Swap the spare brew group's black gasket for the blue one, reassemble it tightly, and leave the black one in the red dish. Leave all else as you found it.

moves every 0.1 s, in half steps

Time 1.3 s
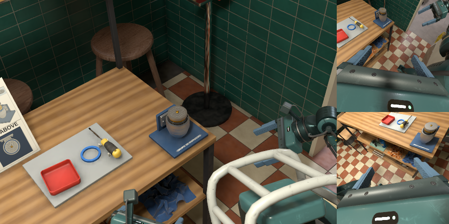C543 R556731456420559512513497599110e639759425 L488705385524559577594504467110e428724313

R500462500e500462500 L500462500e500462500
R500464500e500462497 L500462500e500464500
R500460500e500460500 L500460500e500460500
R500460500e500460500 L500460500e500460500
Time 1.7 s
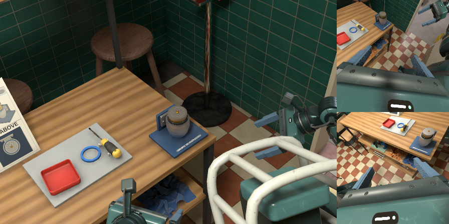C543 R556723456420559512512497599110e639750425 L488697385524559577594504467110e428716313

R500458500e499460501 L500460500e500460500
R500460500e499460499 L500460500e500460500
R500460500e500460497 L500460500e500460497
R500458500e500458500 L500456500e500456500
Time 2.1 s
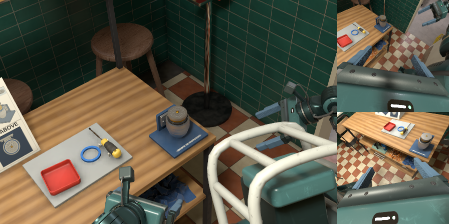C543 R556714456420559512512497599110e639741425 L488688385524559577594504467110e428707313

R500456500e501456501 L500456500e500456500
R500460500e500460500 L500460500e500460500
R500460500e500460500 L500462500e500462500
R500460500e500460500 L500462500e500462500
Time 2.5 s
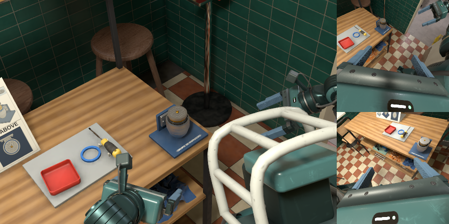C543 R556705456420559512512497599110e639732425 L488679385524559577594504467110e428698313

R500462500e501460499 L500460500e500460500
R500462500e500462497 L500460500e500460500
R500464500e498462496 L500464500e500462497
R500470500e498468490 L500472500e500468494
